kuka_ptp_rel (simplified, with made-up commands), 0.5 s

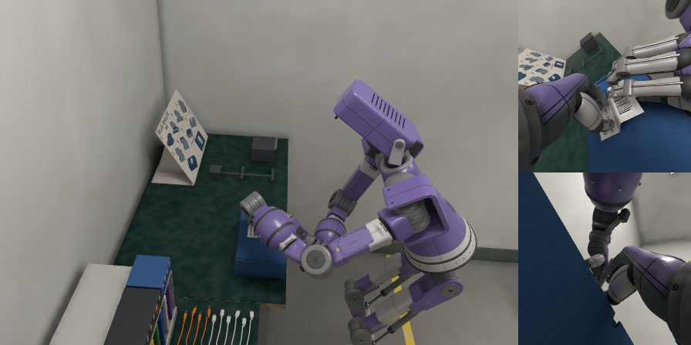R joints 52 6 -76 90 89 99 -109, 484 -8 901, 81 -55 -20, 29 8 95, 26, tips 14 26 125, 21 68 126, 4 67 125, -12 68 122. L joints 88 21 -56 81 81 -75 -41, 540 -13 871, 1 -1 -100, -4 100 -1, 30, tips 15 -25 124, 21 -70 125, 4 -70 125, -12 -71 122. Torso joints 393. Base. Camera 499 1317 2065, 2 -82 -58, -100 -6 4

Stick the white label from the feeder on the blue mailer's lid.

R: PTP_REL {A1 -8.20, A2 8.08, A3 2.53, A4 14.96, A5 -6.22, A6 -2.23, A7 -4.96}
R: GRIP(26.4)
L: PTP_REL {A1 0.02, A2 -0.06, A3 -0.01, A4 -0.12, A5 0.00, A6 0.00, A7 -0.04}
L: GRIP(36.6)
L: SET_thumb({thumb_x -0.2, thumb_y 1.3, thumb_z 0.3})
L: SET_index({index_x -0.4, index_y 0.1, index_z -1.1})
L: SET_middle({middle_x -1.0, middle_y 0.3, middle_z -0.5})
